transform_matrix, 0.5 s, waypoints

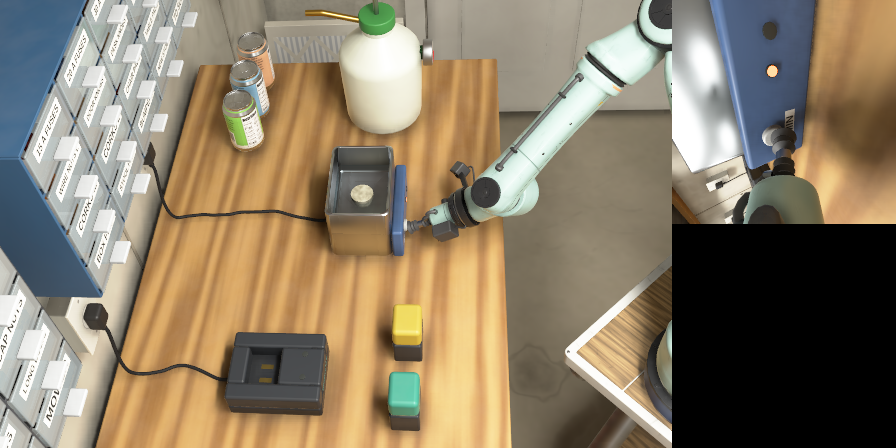R 353 -593 933, 62 -61 -50, -51 18 -84, 40. Camera 945 117 2136, -33 -53 -78, -76 64 -11
matrix: -0.602 -0.507 0.617 0.353 -0.773 0.177 -0.609 -0.593 0.200 -0.844 -0.498 0.933; gripper: 0.040

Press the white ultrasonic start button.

matrix: -0.598 -0.526 0.604 0.325 -0.777 0.196 -0.598 -0.565 0.196 -0.827 -0.526 0.960
